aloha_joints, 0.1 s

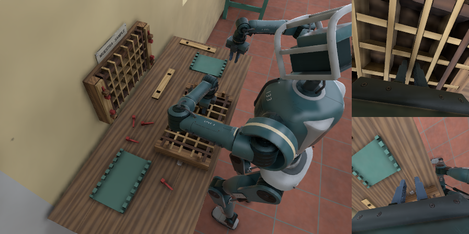R joints 79 70 -79 109 -93 93 -50, 420 -340 172, 0 0 -100, -100 1 0, 22. L joints 79 9 -102 93 -101 77 -79, 393 -31 49, 0 0 -100, 26 -97 0, 18. Torso joints 413. Base. Camera 59 678 1039, 35 -47 -81, -79 -61 1
[1.387, 0.160, -1.779, 1.621, -1.769, 1.345, -1.378, 0.16, 1.386, 1.213, -1.375, 1.903, -1.626, 1.617, -0.879, 0.20, 0.413, 0.000, 0.000, 0.000]

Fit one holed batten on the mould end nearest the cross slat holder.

[1.436, 0.180, -1.741, 1.666, -1.723, 1.389, -1.371, 0.16, 1.387, 1.213, -1.375, 1.903, -1.626, 1.618, -0.878, 0.20, 0.413, 0.000, 0.000, 0.000]
